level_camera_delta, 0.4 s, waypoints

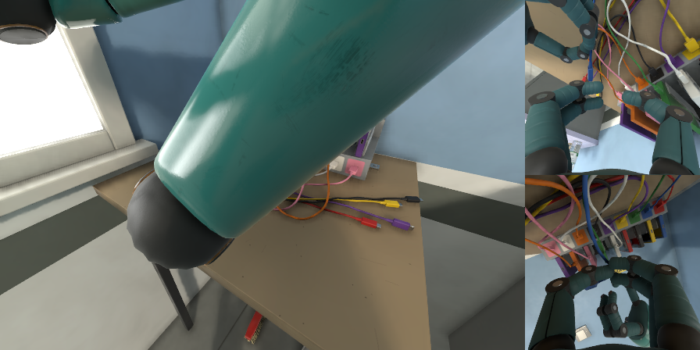R 16 147 319, 29 22 93, -88 -33 35, 0, tips 0 -7 129, 12 4 131, -12 4 130. L 60 96 355, 30 95 -11, -4 13 99, 23, tips 0 21 129, 12 -19 131, -12 -19 131. Base. Head 29 32. Camera 252, 0 53 85, 100 0 0

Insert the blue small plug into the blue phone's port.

R504503519502497498500t500509494i500492496m500493496 L526502481498510500501t500501500i500500500m500500500 B500500500
